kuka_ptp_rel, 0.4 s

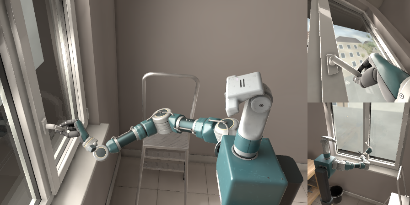R joints 65 40 -84 71 126 70 -7, 783 -268 1261, 100 7 4, 2 -68 73, 0, tips 15 30 125, 19 41 120, 6 45 62, -10 43 56, -22 42 51. Torso joints 876. Camera 323 669 2041, 4 -84 -55, -100 -7 4

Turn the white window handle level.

PTP_REL {A1 8.37, A2 6.37, A3 -7.58, A4 1.23, A5 -13.03, A6 -8.77, A7 -9.58}
